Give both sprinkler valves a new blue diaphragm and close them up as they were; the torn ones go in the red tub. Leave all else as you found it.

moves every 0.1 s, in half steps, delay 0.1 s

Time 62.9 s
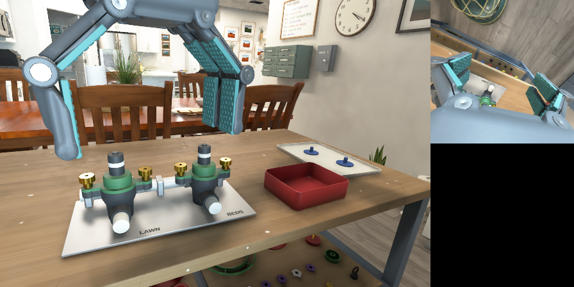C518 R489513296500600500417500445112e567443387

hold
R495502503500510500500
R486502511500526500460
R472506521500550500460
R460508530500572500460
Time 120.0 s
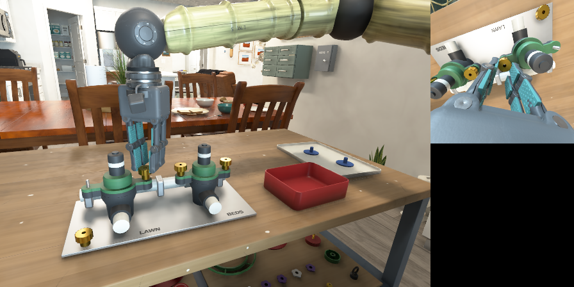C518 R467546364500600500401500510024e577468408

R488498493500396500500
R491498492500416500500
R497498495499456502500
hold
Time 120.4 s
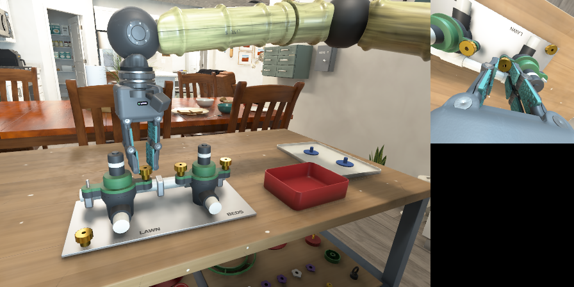C518 R465546363500600501415500447024e575472407

hold
R501498498498498499510
R501498498498502499507
R506498499498540499500
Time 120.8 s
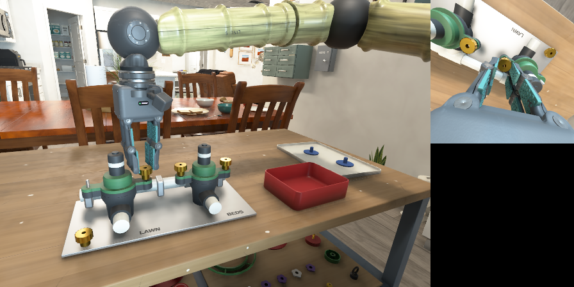C518 R465545363500600500417500444032e575473407

R510498503500580500500
R513498503500600500500
R514498501500604500500
R514500499500604500500
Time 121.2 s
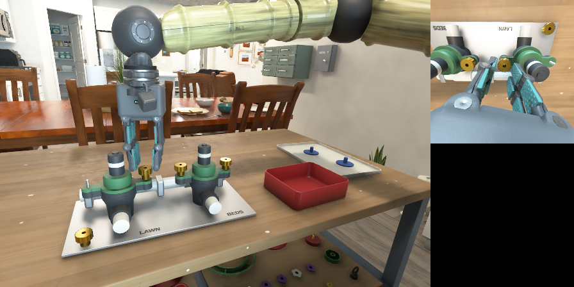C518 R467545364500600500400500500032e576469407

R511498496500604500500
R511498493500604500500
R510500490500602500500
R509500489500602500500
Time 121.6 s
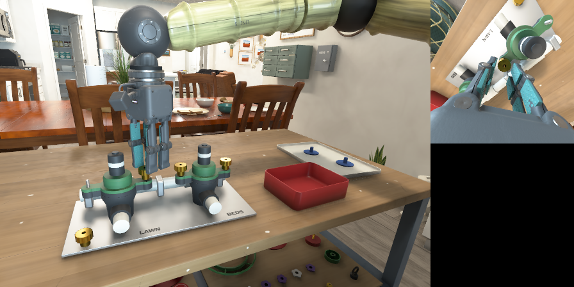C518 R469545363500600500428500570032e578463407

R506500487500604500500
R504498488500606500500
R501500486498604499500
R499498489500602500500
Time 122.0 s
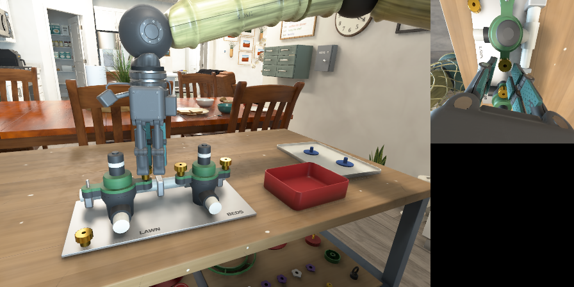C518 R471545360500600500498500600032e578456404

R496500486500604500500
R494498488500606500500e486456466
R492500488500608500500
R489500491500608500500
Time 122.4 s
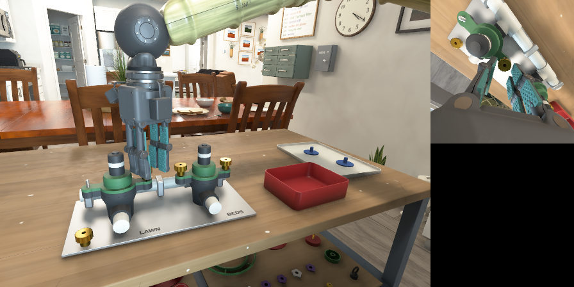C518 R469545358500600500569500572032e575448398

R488502493500606500488
R491502498500574500500
R497500497500532500500
R504500501500474500500
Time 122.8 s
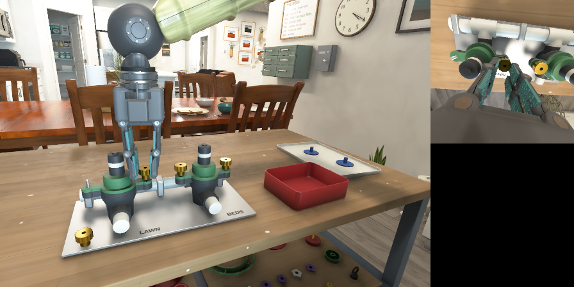C518 R467545356500600500599500517023e572441391

R510500503500422500500
R512500507500396500500
R511500509500390500500
R510500510498392499500
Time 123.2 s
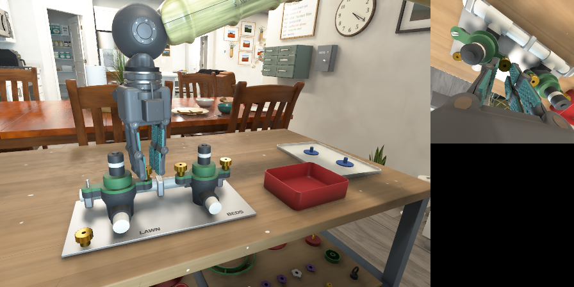C518 R469545357500600500574500567023e574445395

R506500512498394499500
R503500513500394500500
R501500511500396500500
R498500512500396500500
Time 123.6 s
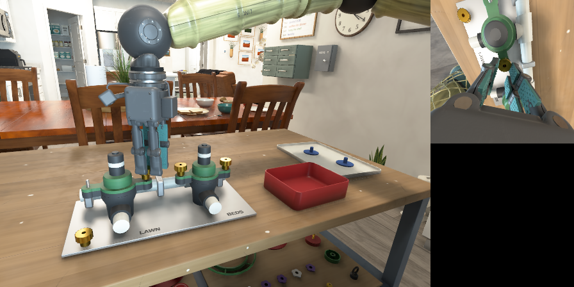C518 R471545360500600500504500600023e577454402

R496500512500396500500
R494500511499396502500
R491500508499396502500
R489500507500396500500
